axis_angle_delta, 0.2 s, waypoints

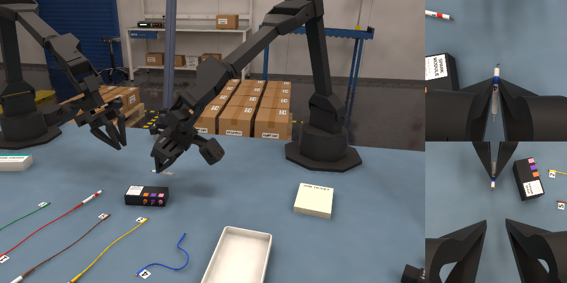R 274 -43 896, 8 43 -90, 99 -11 3, 24. L 287 64 844, -13 -43 -89, -98 20 5, 5. Camera 978 302 1224, -91 -15 -40, -16 99 0

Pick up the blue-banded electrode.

right position: -0.2 -0.1 -0.1; rotation: 0.49 0.33 -0.81 1.7
left position: -0.2 0.0 -2.2; rotation: -0.29 0.04 0.96 2.5; gripper: 0.1
